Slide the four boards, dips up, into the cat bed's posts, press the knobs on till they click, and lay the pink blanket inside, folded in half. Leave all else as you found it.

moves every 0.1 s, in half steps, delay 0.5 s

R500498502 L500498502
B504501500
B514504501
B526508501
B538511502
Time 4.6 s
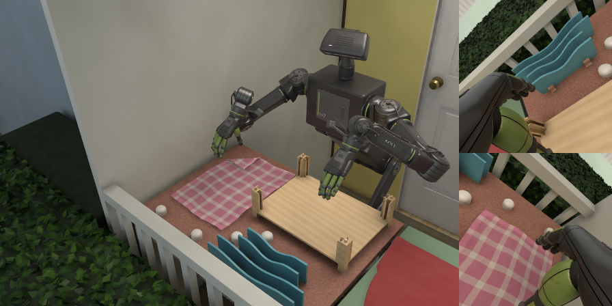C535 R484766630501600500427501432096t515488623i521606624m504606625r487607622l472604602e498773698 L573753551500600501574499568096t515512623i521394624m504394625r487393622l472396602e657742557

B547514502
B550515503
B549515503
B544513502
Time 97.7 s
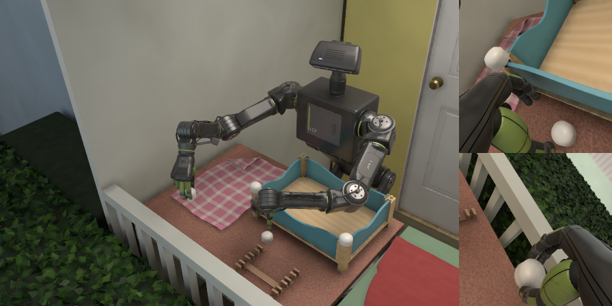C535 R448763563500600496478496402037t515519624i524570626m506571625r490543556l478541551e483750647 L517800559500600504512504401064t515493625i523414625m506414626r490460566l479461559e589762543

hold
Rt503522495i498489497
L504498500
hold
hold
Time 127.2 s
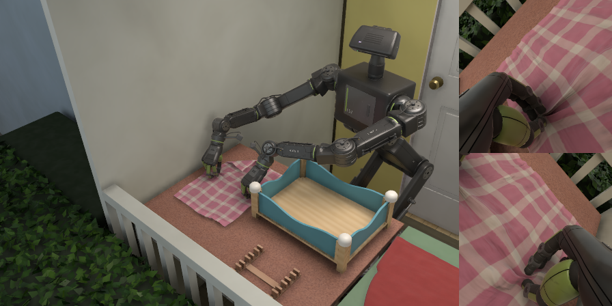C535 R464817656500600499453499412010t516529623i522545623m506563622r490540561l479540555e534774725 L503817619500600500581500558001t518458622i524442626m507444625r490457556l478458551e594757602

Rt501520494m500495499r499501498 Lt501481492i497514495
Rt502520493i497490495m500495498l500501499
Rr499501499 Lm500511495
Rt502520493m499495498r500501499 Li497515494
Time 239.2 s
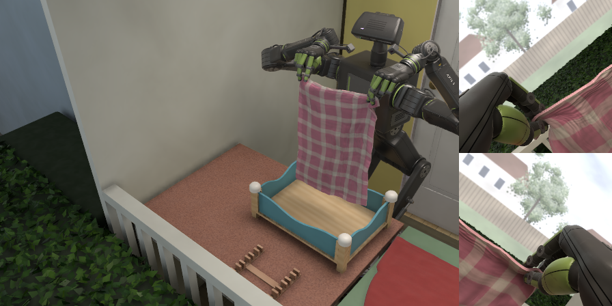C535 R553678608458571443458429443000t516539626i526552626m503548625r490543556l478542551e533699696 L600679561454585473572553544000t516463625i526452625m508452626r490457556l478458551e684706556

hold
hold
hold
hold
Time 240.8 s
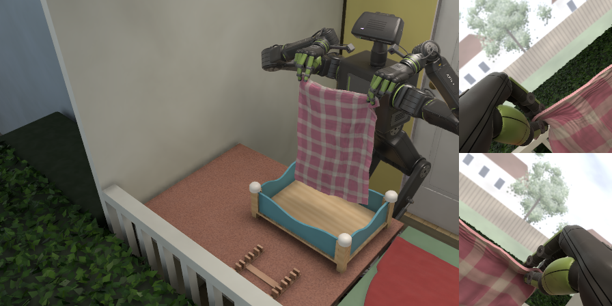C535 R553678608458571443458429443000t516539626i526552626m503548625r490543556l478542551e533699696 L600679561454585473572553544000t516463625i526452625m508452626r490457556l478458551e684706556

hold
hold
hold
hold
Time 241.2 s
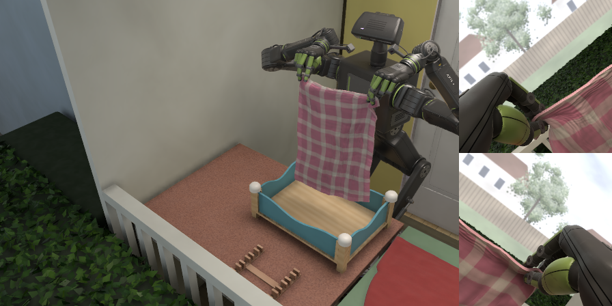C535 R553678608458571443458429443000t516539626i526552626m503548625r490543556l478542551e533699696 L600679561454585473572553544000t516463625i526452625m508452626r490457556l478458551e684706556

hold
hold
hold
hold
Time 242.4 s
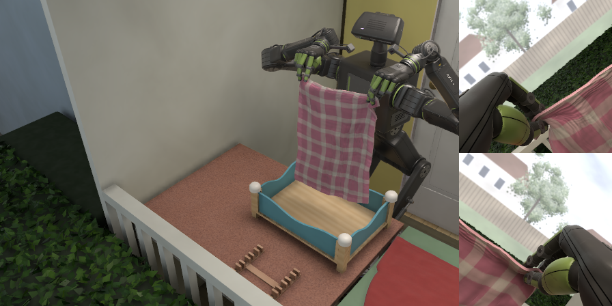C535 R553678608458571443458429443000t516539626i526552626m503548625r490543556l478542551e533699696 L600679561454585473572553544000t516463625i526452625m508452626r490457556l478458551e684706556

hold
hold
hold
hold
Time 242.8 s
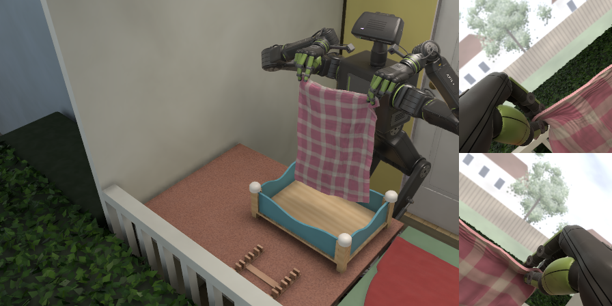C535 R553678608458571443458429443000t516539626i526552626m503548625r490543556l478542551e533699696 L600679561454585473572553544000t516463625i526452625m508452626r490457556l478458551e684706556

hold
R507506510502500500500 L505506510500500498500
R515516517e498500504 L509514513502502496500
R520522523502500498500e498500506 L513520515502502496500
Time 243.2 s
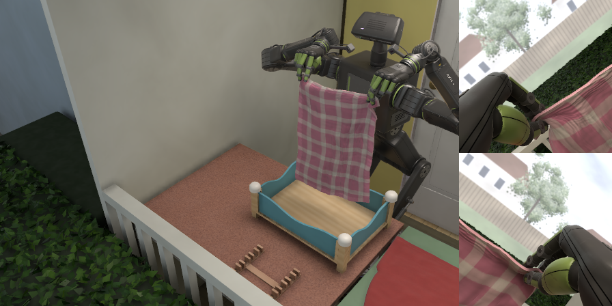C535 R553678608458571443458429443000t516539626i526552626m503548625r490543556l478542551e533699696 L600679561454585473572553544000t516463625i526452625m508452626r490457556l478458551e684706556

R522522522502500498500 L515524517502502496500
R522524522504500498500 L516526519502502496500
R522524522504500496500 L515526517504502494500
R522524522504500496500 L515526517
R522524524504500498500 L513526517504500494500
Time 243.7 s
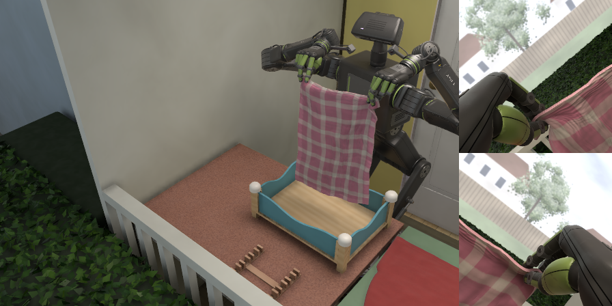C535 R555681610459571443458430442000t516539626i526552626m503548625r490543556l478542551e533699697 L602681562456586474574552544000t516463625i526452625m508452626r490457556l478458551e686707556

R524524524504500498500 L513526517504502494500
R522524522e501488508 L513526517502502494500
R520524521504500498500e501476518 L513524517502502496500
R516520519e502474520 L511520515502502496500
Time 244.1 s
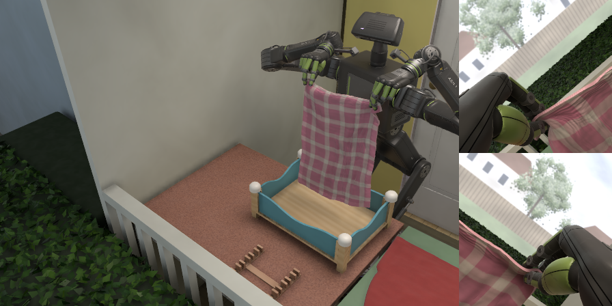C535 R560686614460574445456432441000t516539626i526552626m503548625r490543556l478542551e533700697 L605687566458588476576548544000t516463625i526452625m508452626r490457556l478458551e690710557

R509520511502500498500e501484516 L507520508
R500520502504500498500e499494510 L500520500
R491522493e496506504 L492522495
R485520487504500498500e494512500 L485520489
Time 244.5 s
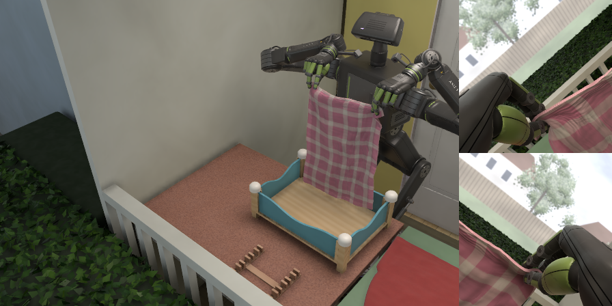C535 R564692618461575447455434440000t516539626i526552626m503548625r490543556l478542551e533698698 L608694569462590477578544544000t516463625i526452625m508452626r490457556l478458551e694712558

R477520482504500496500e492518501 L479520482
R470518474504500496500 L472518476502498498500
R468520472504500496500 L468522472
R468524472504498498500 L468524474500500498500
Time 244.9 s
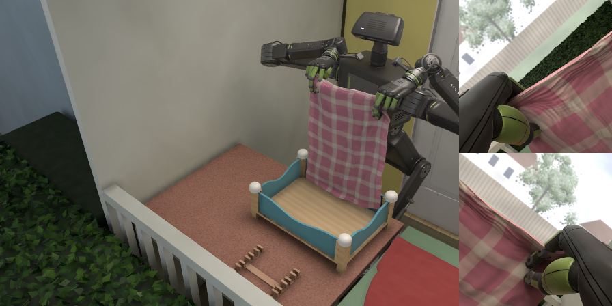C535 R566697619462577448454436438000t516539626i526552626m503548625r490543556l478542551e532697701 L609699569463590478579543543000t516463625i526452625m508452626r490457556l478458551e696714559

R468528470504498498500 L470532474500500498500
R468534470506500496500 L470538474500498498500
R468542470506500494500e495540488 L470544470
R465548469506500496500 L468548470502498498500
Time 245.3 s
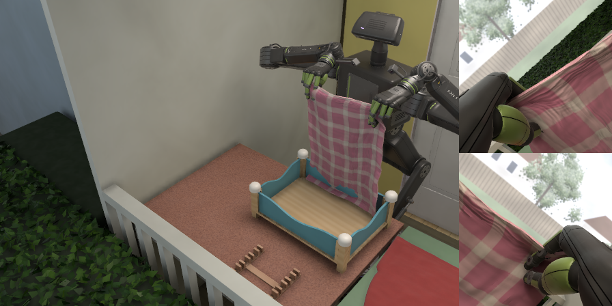C535 R560702614464579451453439436000t516539626i526552626m503548625r490543556l478542551e531701700 L604704564464591479579542545000t516463625i526452625m508452626r490457556l478458551e696715558

R465550467508500495500 L468550470
R465548467508500495500 L466552471500498498500
R465548469506500494500 L468550470500496498500
R463550469506500494500 L468552470
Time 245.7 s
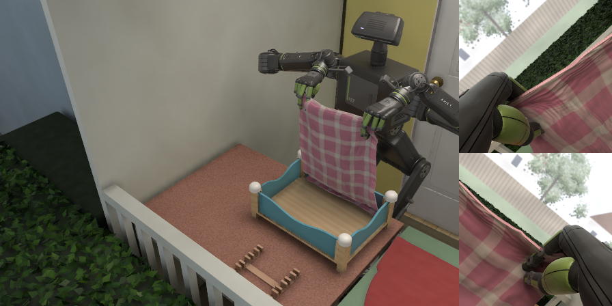C535 R553709607467583454451444433000t516539626i526552626m503548625r490543556l478542551e529708699 L597712558466592479580540545000t516463625i526452625m508452626r490457556l478458551e695717558

R463550469506500496500 L468550470500498498500
R463550467506500496500 L466552471502498498500
R463550465506500496500 L465552469502496498500
R463548467506500496500e505516486 L468550470
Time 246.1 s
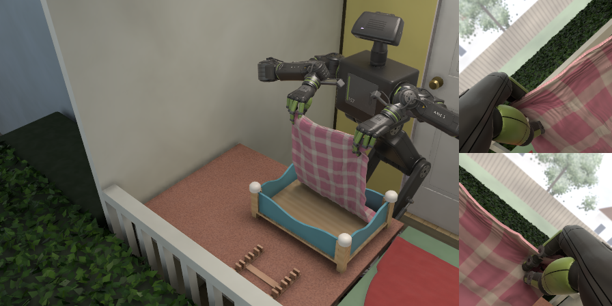C535 R545721599470586459449449430000t516539626i526552626m503548625r490543556l478542551e529716697 L589723551468592480580538547000t516463625i526452625m508452626r490457556l478458551e693719557

R463550467506500496500 L468550470500498498500
R465548467506500496500 L468552470500498498500e473506492
R465550467508500495500 L466552471500498498500e471504492
R468548470508500493500 L470550474502498498500
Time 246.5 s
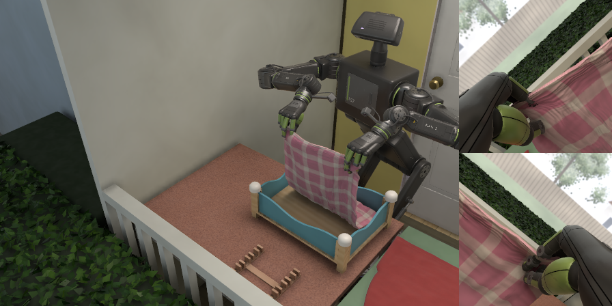C535 R538731593474589463447454428000t516539626i526552626m503548625r490543556l478542551e529720695 L583734544469593481580536548000t516463625i526452625m508452626r490457556l478458551e690721556

R485548487509500491500 L494544496505498492500
R507542508513500491500 L520536521509498485500
R526534528517500489500 L537530537511498483500
R539526541517500487500 L543526543513498481500
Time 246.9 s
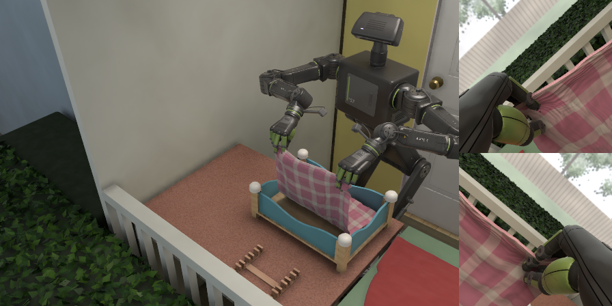C535 R529744584477592468446461426000t516539626i526552626m503548625r490543556l478542551e532725690 L575747536471594481579534550000t516463625i526452625m508452626r490457556l478458551e683724554

R544524545517500487500 L543524543513500481500
R544526545519500486500 L541526543513500481500
R541530541519500486500 L539530539511500481500
R541534539519500486500e500502500 L537534537511500481500
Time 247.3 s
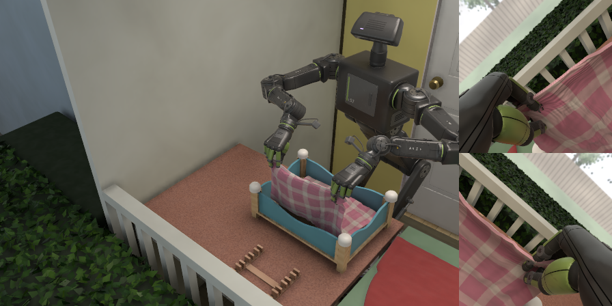C535 R527755582484596477443472423000t516539626i526552626m503548625r490543556l478542551e533728688 L575757536479597485581526553000t516463625i526452625m508452626r490457556l478458551e682725554

R537538535517500489500 L533536534511500483500
R533536532513500491500 L531538532511500487500
R530542530513500489500 L528540530509500487500
R526542528511500491500 L526542528507500487500
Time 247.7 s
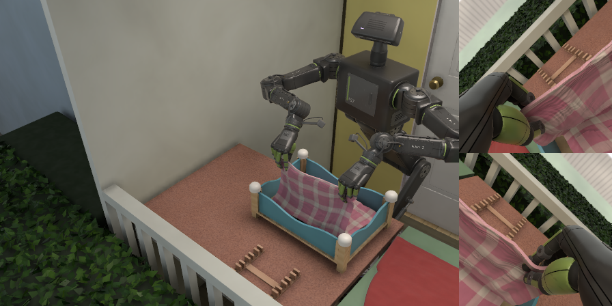C535 R537761591493599490441488420000t516539626i526552626m503547625r490543556l478542551e532730689 L585763545492600494583510555000t516463625i526452625m508452626r490457556l478458551e685725554

R526544528511498491500 L524544524507500487500
R526544526511498491500 L524544524509500487500
R526546526513500491500 L526544526509500487500
R526544524511500491500 L524542524507500489500
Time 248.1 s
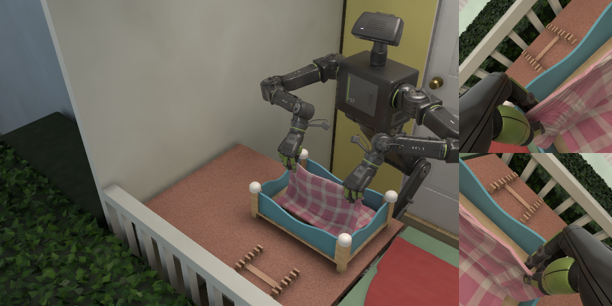C535 R545769598502600501441502419000t516539626i526551626m503547625r490543556l478542551e532732690 L592772552503600502583496555000t516463625i526452625m508452626r490457556l478458551e687726555

R524540522511500491500 L522540522505500490500
R518532519508500493500 L518530519505500492500
R511518511504500498500 L511516511
hold
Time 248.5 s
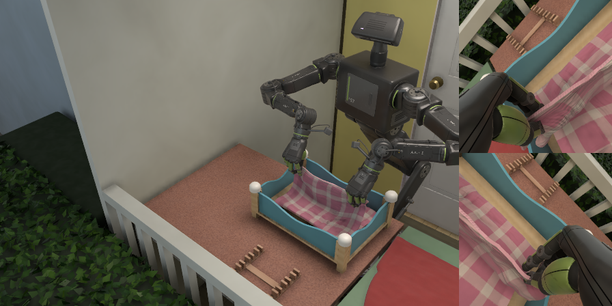C535 R551779604508599510442513420000t516539626i526551626m503547625r490543556l478542551e532737691 L598781558513599508583485554000t516463625i526452625m508452626r490457556l478458551e688728555

hold
hold
hold
hold
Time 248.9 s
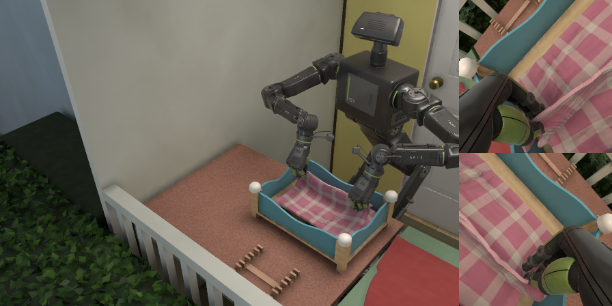C535 R555787608514598517443521421000t516539626i526551626m503547625r490543556l478542551e533741691 L602789561519597512581477554000t516463625i526452625m508452626r490457556l478458551e688729555

R498498502
hold
L500498502
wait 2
R494484496496500502500 L494482496496500504500e498488498
R487466491492500507500e496476498 L487466491495500508500e502486498
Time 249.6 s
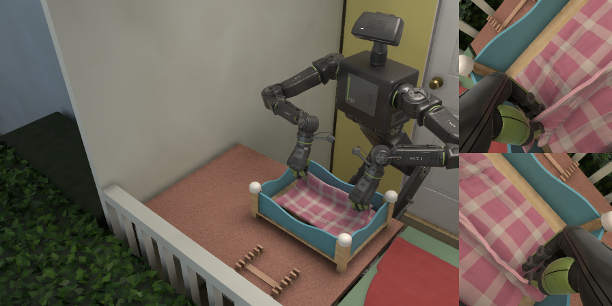C535 R555788608513598517443522421000t516539626i526551626m503547625r490543556l478542551e533741691 L602790562519597512581477554000t516463625i526452625m508452626r490457556l478458551e689729555

R479448486487500511500 L481446485491500515500
R470434480481500514500 L474432480489500519500
R466430479479502516500 L470426476488500521500
R466424477479502516500 L470422474486500521500
R468424478479500516500 L472422476486500521500
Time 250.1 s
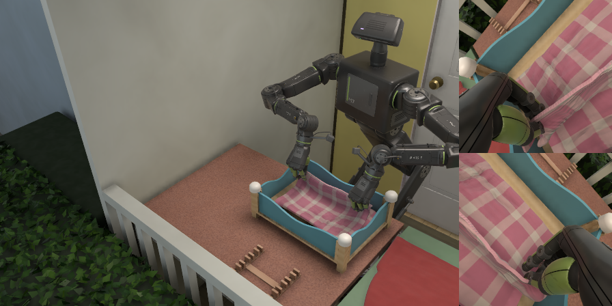C535 R554785606511598515442519420000t516539626i526551626m503547625r490543556l478542551e533739691 L601787560516598510582481554000t516463625i526452625m508452626r490457556l478458551e689727555

R470422480479500516500 L474420478486500521500
R477422486479500516500e494464506 L479418484488500521500
R483418491477500518500 L483414489488502521500
R490414497477500518500 L492412495487502519500
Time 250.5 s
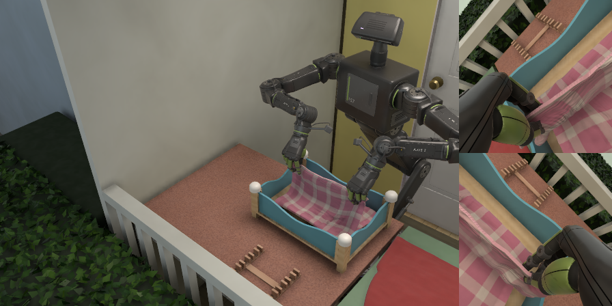C535 R547771601501600500441501420000t516539626i526552626m503547625r490543556l478542551e531733692 L594772555502600501584498555000t516463625i526452625m508452626r490457556l478458551e690725556

R498414502477500516500 L498412500489502517500
R503412508477500516500 L502410506491502515500
R507414511477500516500 L507410508491502515500
R509416513479500516500e499464510 L509412509491502515500
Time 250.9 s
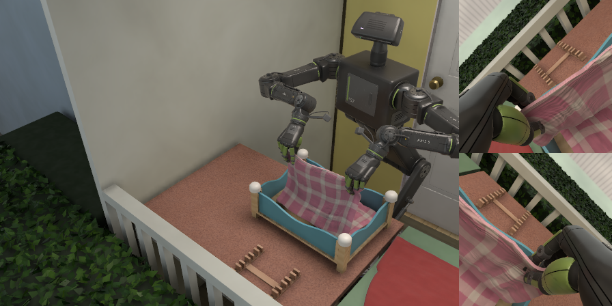C535 R541754596489598485442481421000t516539626i526552626m503547625r490543556l478542551e530726694 L588755550486599492583516554000t516463625i526452625m508452626r490457556l478458551e691723556

R509418513479500516500 L509414511493502515500
R509420511479500516500 L511418511493502513500
R507426511479500516500 L509422509491502513500
R507442511485500511500 L507438510493502511500
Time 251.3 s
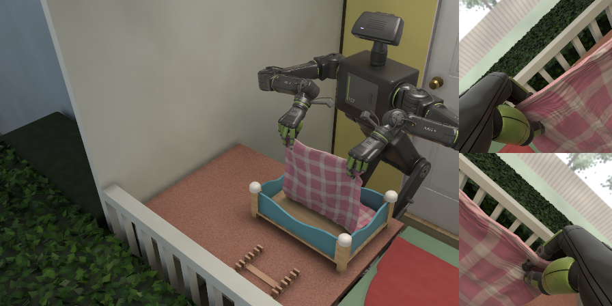C535 R541735596477592468445461426000t516539625i526552626m503547625r490543556l478542551e529721696 L588736549475596485581529551000t516463625i526452625m508452626r490457556l478458551e692721556

R507458510490500507500 L507454510496500506500e502486502
R507464510494500504500 L509462509498500504500e502486502
R509464509496500502500 L509464509496500504500e496492500
R509466511496502502500 L509466511
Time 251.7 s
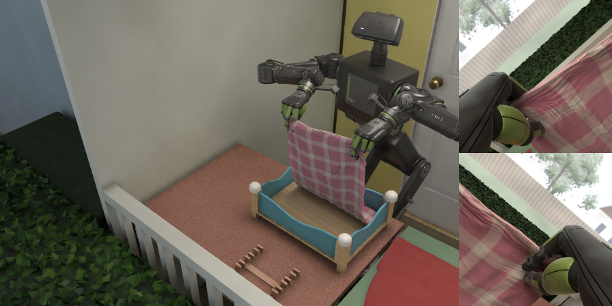C535 R542719598468584457450446432000t516539625i526552626m503547625r490543556l478542551e529715698 L590721551466592480579539548000t517463625i526452625m508452626r490457556l478458551e693719557

R509466511496502502500 L509466511498500504500
R509466513496500502500 L509464511498500504500
R509468513496500502500e502478506 L511464511496500504500
R509468513496500504500 L511466511496500504500
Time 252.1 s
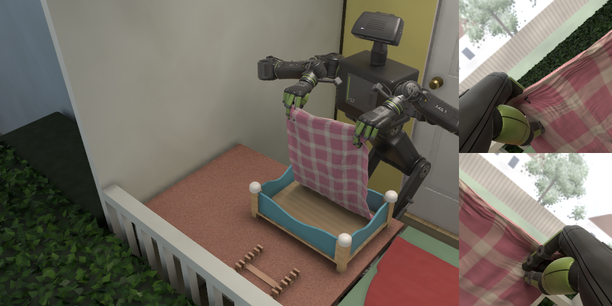C535 R543709599464579451453439436000t516539625i526552626m503547625r490543556l478542551e529711699 L591710552462589477576545546000t517463625i526451625m508452626r490457556l478458551e692716557

R509470511 L509472511498500504500
R505482508 L505482508
L502492504
R500498502
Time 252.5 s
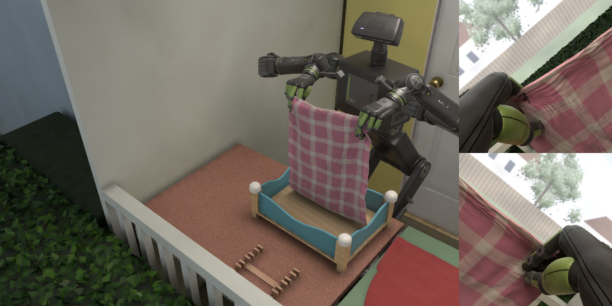C535 R545702601462577449454437438000t516540625i526552626m503547625r490543556l478542551e530707699 L593703554459588476575548546000t517463625i526451625m508452626r490457556l478458551e691715557

hold
hold
hold
hold
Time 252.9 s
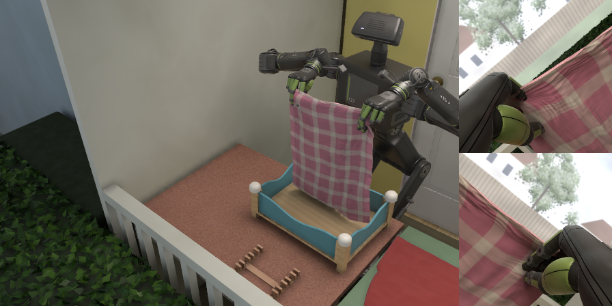C535 R546699602461576448455435439000t516540625i526552626m503547625r490543556l478542551e530705700 L594699555458587475574549545000t517463625i526451625m508452626r490457556l478458551e691714556

hold
hold
hold
hold
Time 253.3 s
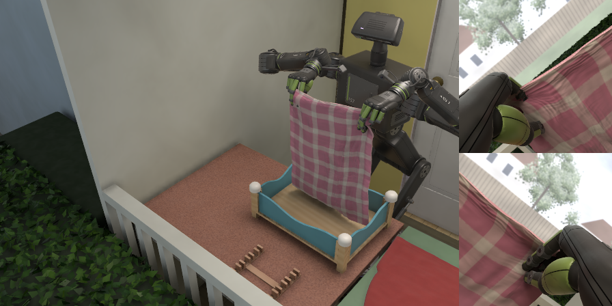C535 R546699602461576448455435439000t516540625i526552626m503547625r490543556l478542551e530705699 L594699555458587475574549545000t517463625i526451625m508452626r490457556l478458551e691714556

hold
hold
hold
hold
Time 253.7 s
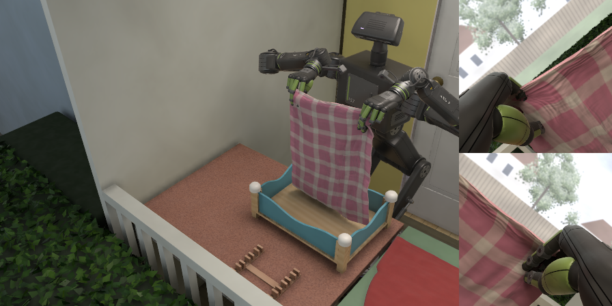C535 R546699602461576448455435439000t516540625i526552626m503547625r490543556l478542551e530705699 L594699555458587475574549545000t517463625i526451625m508452626r490457556l478458551e691714556

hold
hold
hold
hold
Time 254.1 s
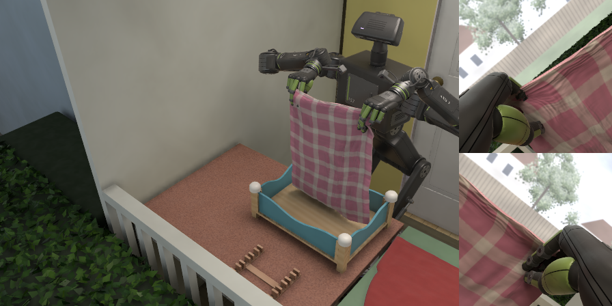C535 R546699602461576448455435439000t516540625i526552626m503547625r490543556l478542551e530705699 L594699555458587475574549545000t517463625i526451625m508452626r490457556l478458551e691714556

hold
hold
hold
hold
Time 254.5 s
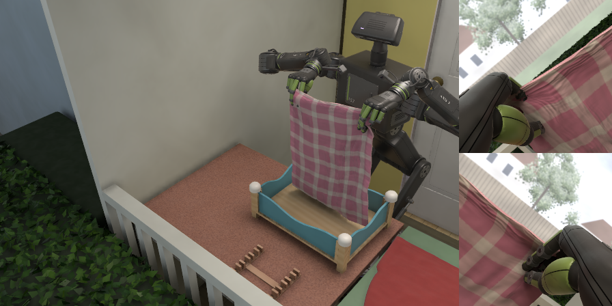C535 R546699602461576448455435439000t516540625i526552626m503547625r490543556l478542551e530705699 L594699555458587475574549545000t517463625i526451625m508452626r490457556l478458551e691714556

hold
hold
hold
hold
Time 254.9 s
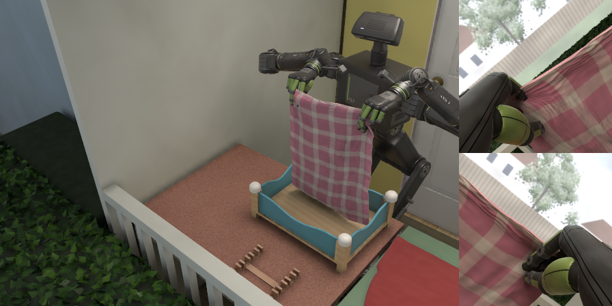C535 R546699602461576448455435439000t516540625i526552626m503547625r490543556l478542551e530705699 L594699555458587475574549545000t517463625i526451625m508452626r490457556l478458551e691714556

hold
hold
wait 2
R502496506 L500496504
R505488508 L505490508
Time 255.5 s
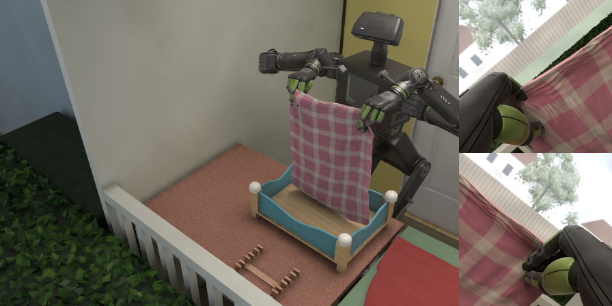C535 R546699602461576448455435439000t516540625i526552626m503547625r490543556l478542551e530705699 L594699555458587475574549545000t517463625i526451625m508452626r490457556l478458551e691714556

R507476510498500500500 L509484511500502498500
R511468513 L513480515
R515468517 L515480517500502498500
R518472519 L518482521500502498500
